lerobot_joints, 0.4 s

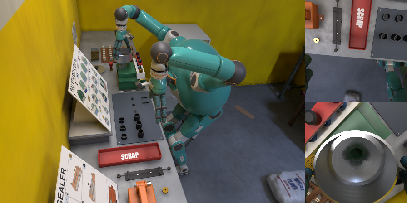R joints 131 75 -71 111 118 -102 22, 431 -177 218, -1 0 -100, 68 73 -1, 126, tips 0 -75 146, 12 74 147, -12 74 147. L joints 40 132 1 87 -50 104 -81, 394 464 301, 0 0 -100, 0 -100 0, 126, tips 0 75 145, 12 -74 147, -12 -74 147. Torso joints 378. Base. Camera 606 1088 862, -23 -74 -63, -97 25 7
{"right_j1.pos": 131.3, "right_j2.pos": 74.8, "right_j3.pos": -71.2, "right_j4.pos": 111.0, "right_j5.pos": 117.6, "right_j6.pos": -101.9, "right_j7.pos": 22.2, "right_grip.pos": 100, "right_thumb_x.pos": 0.0, "right_thumb_y.pos": -75.2, "right_thumb_z.pos": 145.6, "right_index_x.pos": 11.5, "right_index_y.pos": 73.5, "right_index_z.pos": 146.9, "right_middle_x.pos": -11.5, "right_middle_y.pos": 74.3, "right_middle_z.pos": 146.6, "left_j1.pos": 39.7, "left_j2.pos": 131.7, "left_j3.pos": 0.9, "left_j4.pos": 86.6, "left_j5.pos": -50.5, "left_j6.pos": 104.0, "left_j7.pos": -81.1, "left_grip.pos": 100, "left_thumb_x.pos": 0.0, "left_thumb_y.pos": 75.1, "left_thumb_z.pos": 145.4, "left_index_x.pos": 11.5, "left_index_y.pos": -74.1, "left_index_z.pos": 146.5, "left_middle_x.pos": -11.5, "left_middle_y.pos": -74.1, "left_middle_z.pos": 146.5, "t1.pos": 377.7, "forward.pos": 0.0, "left.pos": 0.0, "turn_left.pos": 0.0}

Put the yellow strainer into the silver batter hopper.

{"right_j1.pos": 133.5, "right_j2.pos": 73.8, "right_j3.pos": -69.9, "right_j4.pos": 107.9, "right_j5.pos": 119.3, "right_j6.pos": -105.1, "right_j7.pos": 21.9, "right_grip.pos": 100, "right_thumb_x.pos": 0.0, "right_thumb_y.pos": -75.5, "right_thumb_z.pos": 145.6, "right_index_x.pos": 11.5, "right_index_y.pos": 73.0, "right_index_z.pos": 147.1, "right_middle_x.pos": -11.5, "right_middle_y.pos": 74.2, "right_middle_z.pos": 146.7, "left_j1.pos": 39.7, "left_j2.pos": 131.7, "left_j3.pos": 0.9, "left_j4.pos": 86.6, "left_j5.pos": -50.5, "left_j6.pos": 104.0, "left_j7.pos": -81.1, "left_grip.pos": 100, "left_thumb_x.pos": 0.0, "left_thumb_y.pos": 75.2, "left_thumb_z.pos": 145.4, "left_index_x.pos": 11.5, "left_index_y.pos": -74.1, "left_index_z.pos": 146.5, "left_middle_x.pos": -11.5, "left_middle_y.pos": -74.1, "left_middle_z.pos": 146.5, "t1.pos": 377.7, "forward.pos": 0.1, "left.pos": 0.0, "turn_left.pos": 0.0}
